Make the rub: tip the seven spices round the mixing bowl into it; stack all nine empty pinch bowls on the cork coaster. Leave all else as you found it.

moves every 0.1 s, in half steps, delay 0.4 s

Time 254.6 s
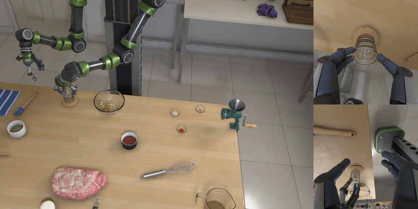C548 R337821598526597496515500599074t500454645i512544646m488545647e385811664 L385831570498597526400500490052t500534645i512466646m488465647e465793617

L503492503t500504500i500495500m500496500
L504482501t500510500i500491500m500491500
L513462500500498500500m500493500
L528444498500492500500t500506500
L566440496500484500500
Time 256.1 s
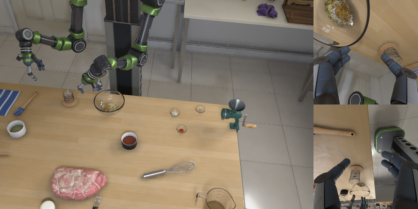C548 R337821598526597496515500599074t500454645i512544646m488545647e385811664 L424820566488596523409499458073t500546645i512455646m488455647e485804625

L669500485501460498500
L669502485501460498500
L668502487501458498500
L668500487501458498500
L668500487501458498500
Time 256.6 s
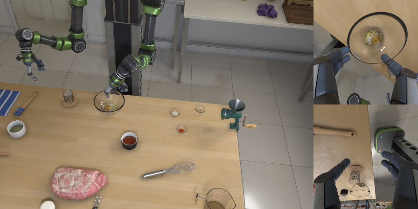C548 R337821598526597496515500599074t500454645i512544646m488545647e385811664 L458820562481596519426499433073t500546645i512455646m488455647e500809635

L668500487501460498500
L668502487501460498500
L666504486499460497500
L664510486499460497500
L654530486501462498500
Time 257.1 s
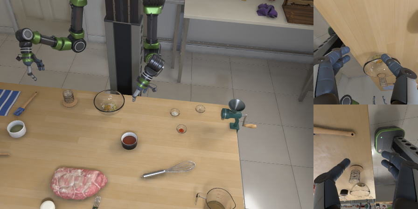C548 R337821598526597496515500599074t500454645i512544646m488545647e385811664 L493820559476596513450499413073t500546645i512455646m488455647e507811641

L640554488501466498500
L621572490501470498500
L599576492499474497500
L571562495499482497500
L547542498499488497500
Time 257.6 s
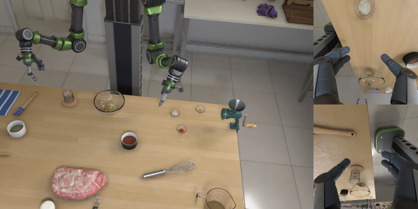C548 R337821598526597496515500599074t500454645i512544646m488545647e385811664 L527823555474596506477499403073t500546645i512455646m488455647e514810639

L525522500
hold
hold
hold
hold
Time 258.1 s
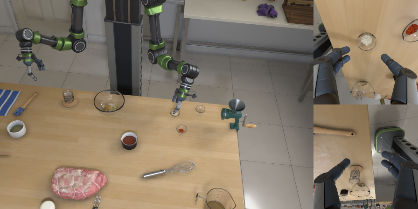C548 R338821598526597496515500599074t500454645i512544646m488545647e385811664 L544836554473596502492499400073t500546645i512455646m488455647e517810639

hold
hold
L499500502
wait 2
L499512502
L500526500t500496500i500504500m500504500
L501542498503500499500t500495500i500505500m500505500
L501550498t500495500i500505500
L500546500t500495500i500505500m500505500
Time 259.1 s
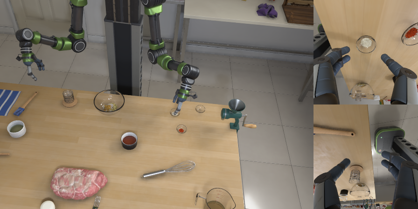C548 R337821598526597496515500599074t500454645i512544646m488545647e385811664 L545837554474597501492499400073t500546645i512455646m488455647e517810640

L499538502t500495500i500505500m500505500
L501522503t500495500i500505500m500505500
L501510503t500495500i500505500m500505500
Lt500495500i500505500m500505500
Lt500499500i500501500m500505500
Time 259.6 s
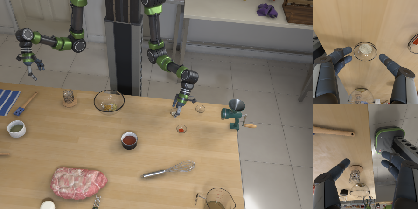C548 R337821598526597496515500599074t500454645i512544646m488545647e385811664 L545845553475597503492501400062t500540645i512461646m488461647e516810641

Lt500498500i500502500m500502500
Lt500494499i500504499m500504499
L499492502t500490498i500507499m500506499
L497480501
L491454501t500490498i500507499m500507499
L480428502500504500500i500508499
L457402503498510499500t500491499
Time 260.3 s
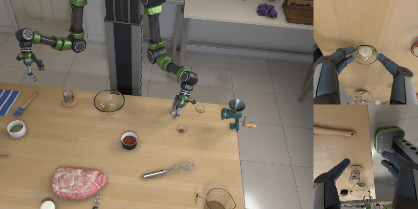C548 R337821598526597496515500599074t500454645i512544646m488545647e385811664 L545848553475597502492500400053t500535645i512465646m488465647e516810641

L434388504499516497500
L417386505499520496500
L404392505500526494500
L385418505499536489500
L367448508497548484500
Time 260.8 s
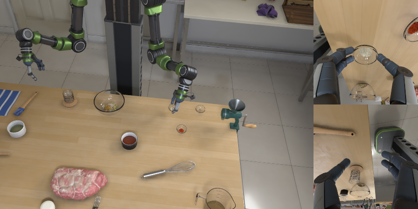C548 R338821598526597496515500599074t500454645i512544646m488545647e385811664 L541835553475597503489500401052t500534645i512465646m488465647e516810640

L352474509495556477500
L343490511493560475500
L339496509492558472500
L339498509492556472500
L339498509492550472500
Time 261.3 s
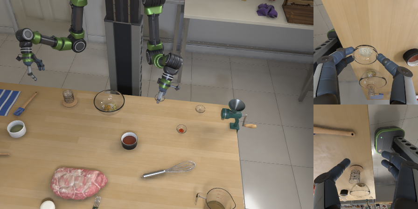C548 R337821598526597496515500599074t500454645i512544646m488545647e385811664 L518817554485599506465501406052t500534645i512465646m488465647e513809636

L341500510491546474500
L341506510491542474500
L345512511493538475500
L358518511495530475500
L379520510496524480500
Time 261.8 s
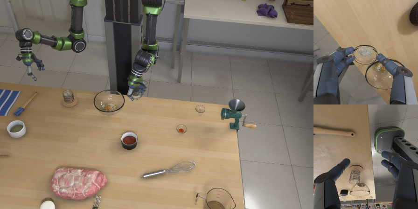C548 R337821598526597496515500599074t500454645i512544646m488545647e385811664 L484816555509600502431508428052t500534645i512465646m488465647e504810636

L413518508496516486500
L448512506496510492500
L473506504
L489502501498502499500
hold
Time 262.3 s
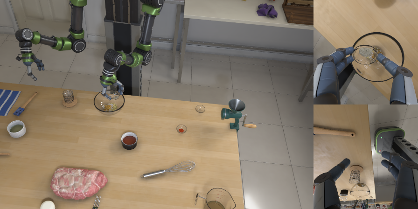C548 R337821598526597496515500599074t500454645i512544646m488545647e385811664 L454820557527596494418520446052t500534645i512465646m488465647e492808633

hold
hold
hold
hold
L505498504
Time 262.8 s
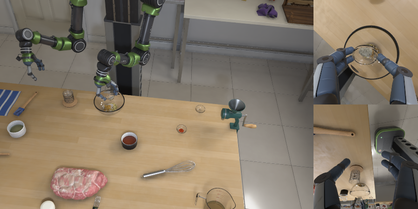C548 R337821598526597496515500599074t500454645i512544646m488545647e385811664 L449821557529595492417521448052t500534645i512465646m488465647e489807632

hold
hold
L504500501
hold
hold
L504498501493500489500
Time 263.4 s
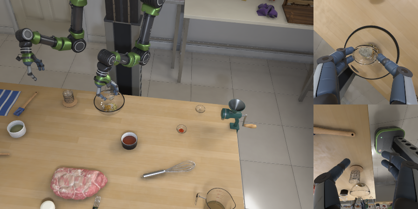C548 R337821598526597496515500599074t500454645i512544646m488545647e385811664 L449821557529595492417521448052t500534645i512465646m488465647e489807633

L506498500486502479500
L507500498472504462500
L507502498462504448500
L504502499454504439500
L501502503451504436500
L498504506449504435500
L493504508447506435500
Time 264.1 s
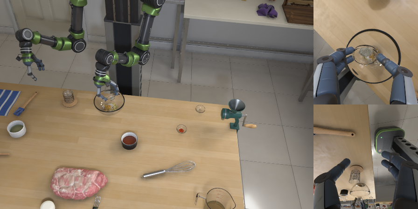C548 R337821598526597496515500599074t500454645i512544646m488545647e385811664 L450821556539591485419526447052t500534645i512465646m488465647e489808634

L490506511447506435500
L487504515447506435500
L484498516447504435500
L484488516447504437500
L484470516447504437500
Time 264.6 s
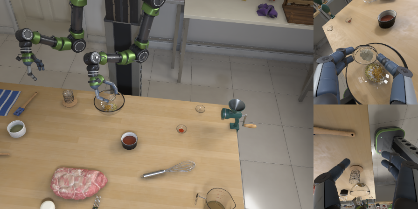C548 R337821598526597496515500599074t500454645i512544646m488545647e385811664 L451821556573554458434540437052t500534645i512465646m488465647e487809642

L487456515448506439500
L489446513453506443500
L492448512459504451500
L495464509472502468500
hold
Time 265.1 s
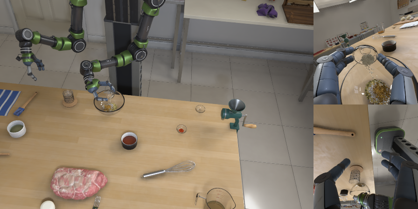C548 R337821598526597496515500599074t500454645i512544646m488545647e385811664 L447819558584496445452541423052t500534645i512465646m488465647e485809645

L501492503
hold
hold
hold
L507504498512500514500
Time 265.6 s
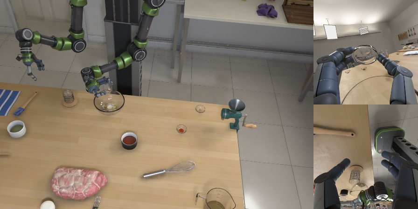C548 R337821598526597496515500599074t500454645i512544646m488545647e385811664 L445809560575458449461533414052t500534645i512465646m488465647e484809645

L510508495526498531500
L511514493541496549500
L506516496552496561500
L479514500560500563500
L451510507564504563500
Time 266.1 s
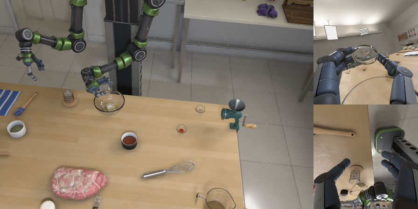C548 R337821598526597496515500599074t500454645i512544646m488545647e385811664 L445809560576459449461534414052t500534645i512465646m488465647e484809645

L422506515565508561500
L406504518567512559500
L397502519567512559500
L395502519567512559500
L395502519569512560500
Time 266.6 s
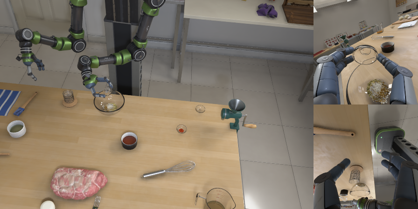C548 R337821598526597496515500599074t500454645i512544646m488545647e385811664 L443814559582512445446544429052t500534645i512465646m488465647e483808644

L397504519569512560500
L398504518569514560500
L398506518569512560500
L400508516569512560500
L402508517567512559500
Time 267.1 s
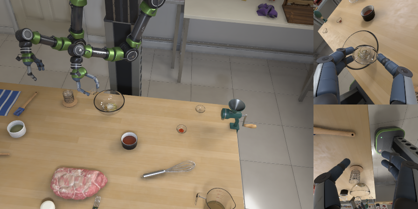C548 R337821598526597496515500599074t500454645i512544646m488545647e385811664 L421817563560568459421544457052t500534645i512465646m488465647e470802635

L411508516563510554500
L422508513554508547500
L444506509540504534500
L467504506526502523500
L484502503515502513500
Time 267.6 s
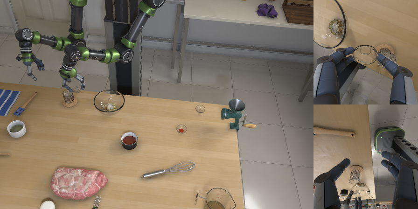C548 R337821598526597496515500599074t500454645i512544646m488545647e385811664 L398819567522598498404521483052t500534645i512465646m488465647e464795622

L495502503
L499500502503500503500
hold
hold
L501510503499500502500
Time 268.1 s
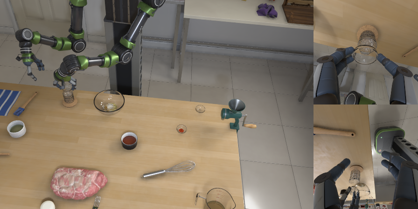C548 R337821598526597496515500599074t500454645i512544646m488545647e385811664 L386820570499597525400502490052t500534645i512465646m488465647e463791615

L501524503
L501538503
L499544502
L501538503
L501528503t500493499i500506499m500506499
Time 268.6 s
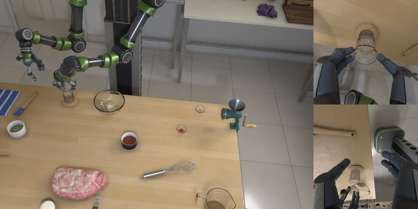C548 R337821598526597496515500599074t500454645i512544646m488545647e385811664 L385821570498597526400500490052t500534645i512465646m488465647e463791615

L501516503t500498500i500502500m500502500
L501508503t500501500i500499500m500499500
Lt500502500i500498500m500498500
Lt500503500i500497500m500497500
L504494501t500504500i500496500m500496500
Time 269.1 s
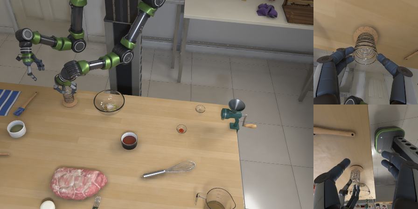C548 R337821598526597496515500599074t500454645i512544646m488545647e385811664 L385829570498596526400500490052t500534645i512465646m488465647e465792616

L504484499t500510500i500491500m500491500
L513462498500496500500i500493500m500493500
L527446494499494502500t500506500
L564448485500486500500
L603462474500478500500
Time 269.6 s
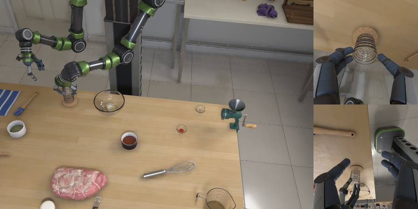C548 R337821598526597496515500599074t500454645i512544646m488545647e385811664 L385830570497597526400500490058t500538645i512462646m488462647e465792617

L635478466500472500500
L653490463500468500500
L660496461500466500500
L660498459501466498500
L660498459501466498500
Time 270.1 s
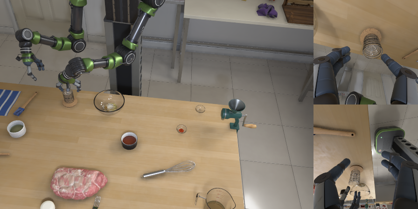C548 R337821598526597496515500599074t500454645i512544646m488545647e385811664 L393821567495597525401499483073t500546646i512456646m488456647e469795617

L660500459501466498500
L662500460501464498500
L663500458501464498500
L663500458501466498500
L663500458501466498500
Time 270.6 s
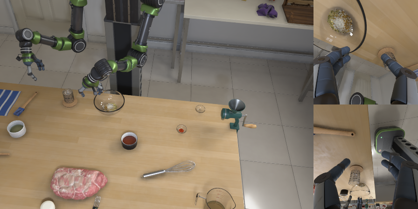C548 R337821598526597496515500599074t500454645i512544646m488545647e385811664 L426820558489597523408499460073t500546646i512456646m488456647e486803621

L663500458499466497500
L661498457499466497500
L660500459501466498500
L660500459501464498500
L662500460501464498500
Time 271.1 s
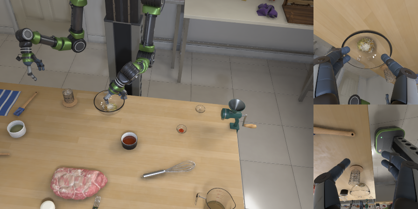C548 R337821598526597496515500599074t500454645i512544646m488545647e385811664 L460820549483596520422499438073t500546646i512456646m488456647e499806624

L662498460498466499500
L660498459498466499500
L660500459499466497500
L658502458501466498500
L656508460501466498500
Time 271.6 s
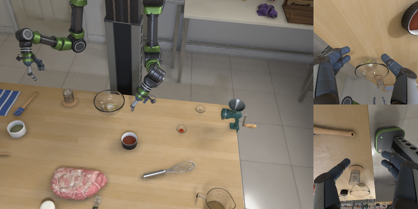C548 R337821598526597496515500599074t500454645i512544646m488545647e385811664 L493820539479596515441500420073t500546646i512456646m488456647e509805622

L646530465499468497500
L632552467499470497500
L614570473499474497500
L593574477499480497500
L566560483498486499500
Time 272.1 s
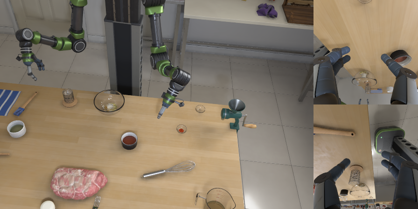C548 R337821598526597496515500599074t500454645i512544646m488545647e385811664 L527821530475596510463500407073t500546646i512456646m488456647e521801616

L541540490498490499500
L520520496
hold
hold
L499500502
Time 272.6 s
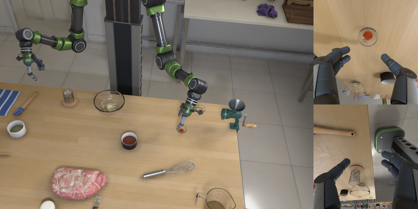C548 R338821598526597496515500599074t500454645i512544646m488545647e385811664 L551834524474596505480500402073t500546646i512456646m488456647e529798613

hold
hold
hold
hold
L497498501
hold
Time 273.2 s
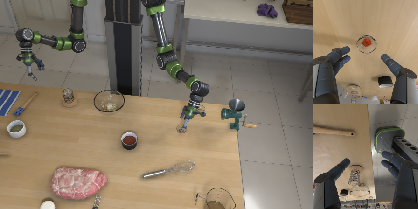C548 R338821598526597496515500599074t500454645i512544646m488545647e385811664 L553837523474597504482499402073t500546646i512456646m488456647e530798613

L497498501
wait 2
L499510502
L500524500t500496500i500504500m500504500
L501540498t500495500i500505500m500505500
L503550497501500498500i500505500
L503546499t500495500i500505500m500505500
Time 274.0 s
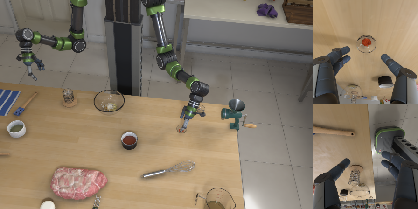C548 R338821598526597496515500599074t500454645i512544646m488545647e385811664 L553837523474597504482499402073t500546646i512456646m488456647e530798613

L502536501t500495500i500505500m500505500
L499520502500500500500t500495500i500505500m500505500
L499510502t500495500i500505500m500505500
Lt500495500i500505500m500505500
Lt500499500i500505500m500501500
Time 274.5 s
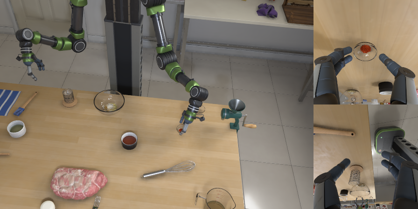C548 R338821598526597496515500599074t500454645i512544646m488545647e385811664 L553845522475597505482500402062t500540646i512461646m488461647e530798613

Lt500497500i500502500m500502500
L499498502t500494499i500504500m500505499
L499492502t500490498i500506499m500507499
L499480504
L492452506t500490498i500508498m500508498
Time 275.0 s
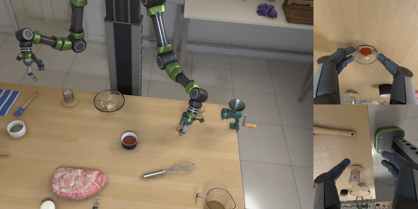C548 R338821598526597496515500599074t500454645i512544646m488545647e385811664 L553847522475597505482500402054t500536646i512466647m488465647e530798613

L480426508i500508499
L457400516
L436388523500502500500m500508499
L417386530501504498500
L407392533501508496500
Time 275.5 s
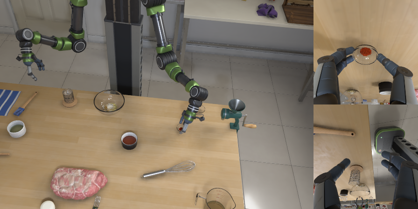C548 R338821598526597496515500599074t500454645i512544646m488545647e385811664 L553843522475597505482500402052t500534645i512466647m488466647e530798613

L389420538499516491500
L373450543499526485500
L358476549498534480500
L351488551497540478500
L348496554495542475500
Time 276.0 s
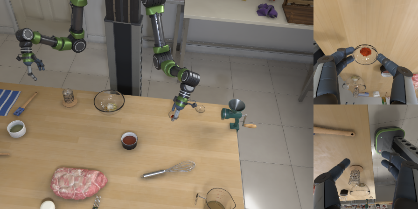C548 R338821598526597496515500599074t500454645i512544646m488545647e385811664 L538821527477597505479500402051t500534645i512466647m488466646e524800615

L348498554495542475500
L348498554495542475500
L349498552497542476500
L348498554497542476500
L348500554495542475500
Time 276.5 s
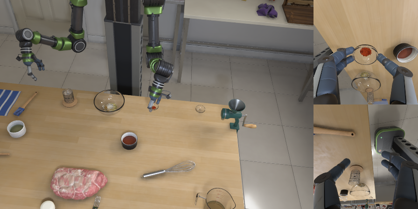C548 R337821598526597496515500599074t500454645i512544646m488545647e385811664 L508816537495600505455502411051t500534645i512466647m488466646e511805622

L350506555495542475500
L353512552495540477500
L367518548496538480500
L386522541497532482500
L419518531498522487500
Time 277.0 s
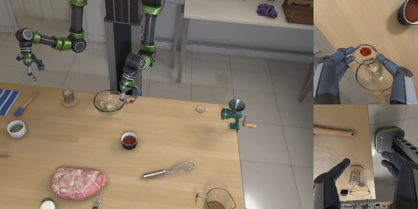C548 R337821598526597496515500599074t500454645i512544646m488545647e385811664 L476816548515599501431511429051t500534645i512466647m488466646e500808629

L450512520498514493500
L475506511499508497500
hold
L499500504
hold
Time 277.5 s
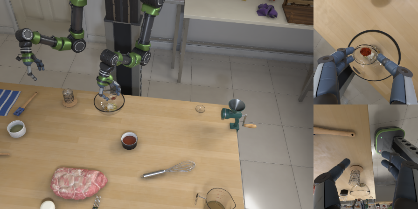C548 R337821598526597496515500599074t500454645i512544646m488545647e385811664 L451820556529596493418521446051t500534645i512466647m488466646e490807632

hold
hold
hold
L506500502
hold
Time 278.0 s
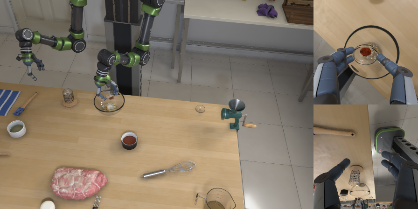C548 R337821598526597496515500599074t500454645i512544646m488545647e385811664 L449821557529595492417521448051t500534645i512466647m488466646e489807632

hold
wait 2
L504498501493500489500
L504498499484502478500
L507500498472502462500
L507502498462504448500
